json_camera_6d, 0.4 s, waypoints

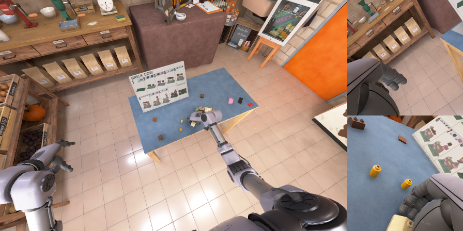R 151 63 902, 0 47 88, -88 -41 22, 42, tips 15 18 124, 23 75 126, 5 75 125, -11 40 66, -27 38 59. L -456 180 510, 0 47 88, 39 81 -43, 96, tips 15 12 123, 26 -105 124, 5 -106 125, -16 -106 122, -40 -102 103. Base. Head -23 62. Camera 842, 0 -47 -88
{"right": {"position": [0.151, 0.063, 0.902], "rotation": [-0.467, 0.781, -0.415, -0.884, -0.414, 0.216], "gripper": 0.042, "thumb": [0.015, 0.018, 0.124], "index": [0.023, 0.075, 0.126], "middle": [0.005, 0.075, 0.125], "ring": [-0.011, 0.040, 0.066], "little": [-0.027, 0.038, 0.059]}, "left": {"position": [-0.456, 0.180, 0.510], "rotation": [0.921, -0.344, 0.182, 0.389, 0.814, -0.431], "gripper": 0.096, "thumb": [0.015, 0.012, 0.123], "index": [0.026, -0.105, 0.124], "middle": [0.005, -0.106, 0.125], "ring": [-0.016, -0.106, 0.122], "little": [-0.040, -0.102, 0.103]}, "base": [0.000, 0.000, 0.000], "head": [-0.399, 1.083]}

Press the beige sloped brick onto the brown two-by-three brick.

{"right": {"position": [0.152, 0.063, 0.902], "rotation": [-0.467, 0.781, -0.415, -0.884, -0.414, 0.217], "gripper": 0.027, "thumb": [0.015, 0.026, 0.125], "index": [0.022, 0.066, 0.126], "middle": [0.005, 0.066, 0.126], "ring": [-0.011, 0.040, 0.065], "little": [-0.027, 0.038, 0.059]}, "left": {"position": [-0.457, 0.180, 0.510], "rotation": [0.921, -0.344, 0.182, 0.389, 0.814, -0.432], "gripper": 0.096, "thumb": [0.015, 0.012, 0.123], "index": [0.026, -0.105, 0.124], "middle": [0.005, -0.106, 0.125], "ring": [-0.016, -0.106, 0.122], "little": [-0.040, -0.102, 0.103]}, "base": [0.000, 0.000, 0.000], "head": [-0.397, 1.083]}
